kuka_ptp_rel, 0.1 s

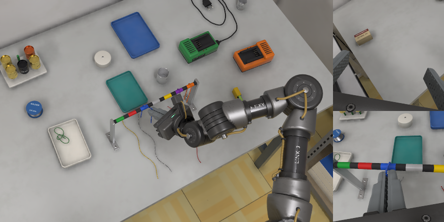R joints 103 38 -102 130 -57 -43 -30, 570 -141 178, 74 32 -59, 39 -92 0, 2. L joints 96 135 -85 132 -42 21 -131, 283 541 204, 80 -29 -52, -54 -72 -43, 110. Torso joints 654. Camera 27 201 1511, 36 -26 -90, -39 -91 10

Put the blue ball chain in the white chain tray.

R: PTP_REL {A1 0.99, A2 -0.24, A3 0.96, A4 -2.39, A5 0.12, A6 2.57, A7 -1.39}
R: GRIP(0.0)
L: PTP_REL {A1 -0.01, A2 -0.04, A3 0.02, A4 0.08, A5 0.00, A6 -0.09, A7 0.07}
